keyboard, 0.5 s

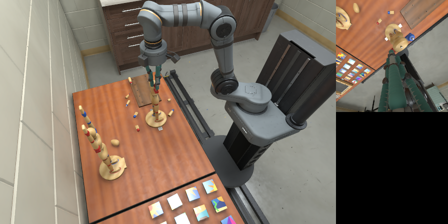R -52 597 612, 0 100 -1, -38 1 92, 19. Base. Camera 920, 0 79 61, 100 0 0

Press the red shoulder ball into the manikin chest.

> a1 f7 i2 x17
